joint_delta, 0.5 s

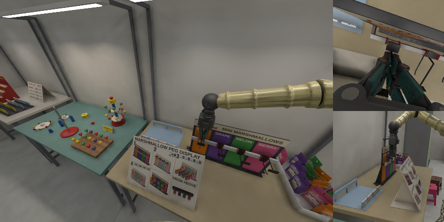R joints 129 49 49 121 -72 -70 82, 621 -221 267, -1 0 -100, -38 -93 0, 3. Torso joints 673. Base. Camera 140 -1 761, 84 0 -55, 0 -100 0

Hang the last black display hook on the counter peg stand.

R482494482499477528504497 B500500500
